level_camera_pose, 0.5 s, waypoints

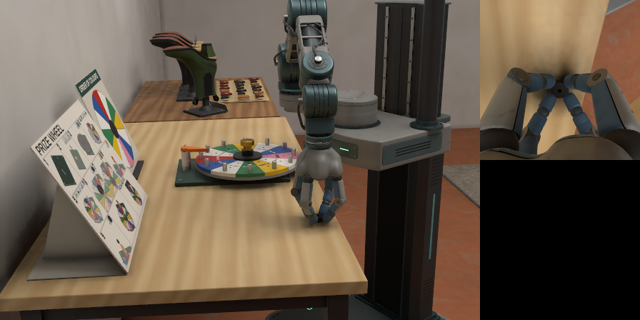R 163 531 1265, 0 100 0, 80 0 -60, 25, tips 0 -23 157, 22 0 158, 0 21 158, -22 0 158. Base. Camera 552, -1 30 95, 100 3 0
R541633566500600500580500440025t500500500i500500500m500500500r500500500 B500500500

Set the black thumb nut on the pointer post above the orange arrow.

R540629567499600499581500441007t500511496i483500493m500483493r512500494
